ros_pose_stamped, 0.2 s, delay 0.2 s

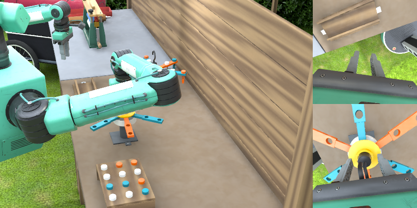R 504 -52 154, 0 1 -100, 94 -34 0, 60. L 438 343 255, 1 -1 -100, -77 -64 0, 28. Base. Camera -304 -1392 1038, 51 71 -49, 81 -58 1
right_pose: {position: {x: 0.5039, y: -0.0525, z: 0.1540}, orientation: {x: -0.819, y: -0.573, z: -0.004, w: 0.002}}
right_gripper: {position: 0.0600}
left_pose: {position: {x: 0.4382, y: 0.3434, z: 0.2554}, orientation: {x: 0.906, y: -0.423, z: 0.005, w: 0.002}}
left_gripper: {position: 0.0278}
base: {forward: 0.0000, left: 0.0000, turn_left: 0.000}

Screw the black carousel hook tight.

right_pose: {position: {x: 0.5038, y: -0.0515, z: 0.1542}, orientation: {x: -0.819, y: -0.573, z: -0.004, w: 0.002}}
right_gripper: {position: 0.0200}
left_pose: {position: {x: 0.4382, y: 0.3435, z: 0.2555}, orientation: {x: 0.906, y: -0.423, z: 0.005, w: 0.002}}
base: {forward: -0.0001, left: 0.0000, turn_left: 0.000}
